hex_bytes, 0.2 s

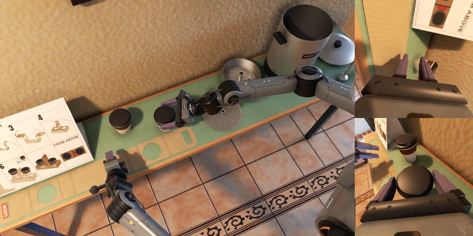R -65 1087 587, -87 50 2, 2 0 100, 94. L -270 1117 417, -33 58 75, -23 -82 53, 30. Base. Camera 1177, -1 88 47, 100 1 0

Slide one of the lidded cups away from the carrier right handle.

8008008008008008001DF800800800800800800AD7800800800
